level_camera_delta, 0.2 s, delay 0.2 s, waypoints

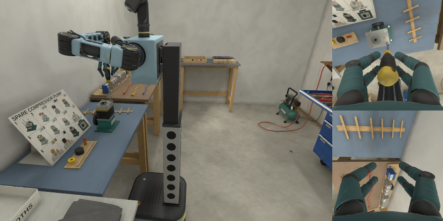R -429 342 1501, -35 93 14, -94 -34 -8, 46, tips 18 -31 131, 19 31 131, -19 31 131, -19 -31 131. L -373 307 1227, 0 100 0, 32 0 95, 29, tips 18 23 131, 19 -23 131, -19 -22 131, -19 23 131. Base. Camera 667, 0 42 91, 100 0 0

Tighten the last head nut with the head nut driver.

R500500500500500500501t500500500i500500500m500501500r500499500 L500499500500433500501t500500500i500500500m500500500r500501500 B500500500
